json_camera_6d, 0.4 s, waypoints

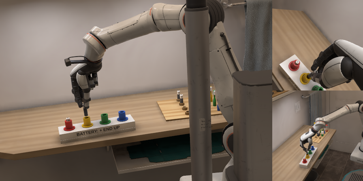R -201 48 1504, 8 95 31, -53 -22 82, 3, tips 21 55 177, 34 80 178, 8 78 178, -15 61 80, -31 59 72. Camera 639, -8 -95 -31
{"arm": {"position": [-0.201, 0.048, 1.504], "rotation": [-0.843, 0.233, -0.485, -0.532, -0.224, 0.817], "gripper": 0.003, "thumb": [0.021, 0.055, 0.177], "index": [0.034, 0.080, 0.178], "middle": [0.008, 0.078, 0.178], "ring": [-0.015, 0.061, 0.080], "little": [-0.031, 0.059, 0.072]}}

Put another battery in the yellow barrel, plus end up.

{"arm": {"position": [-0.198, 0.053, 1.505], "rotation": [-0.844, 0.214, -0.491, -0.533, -0.251, 0.808], "gripper": 0.000, "thumb": [0.021, 0.061, 0.175], "index": [0.033, 0.077, 0.177], "middle": [0.009, 0.076, 0.177], "ring": [-0.015, 0.062, 0.079], "little": [-0.031, 0.059, 0.073]}}
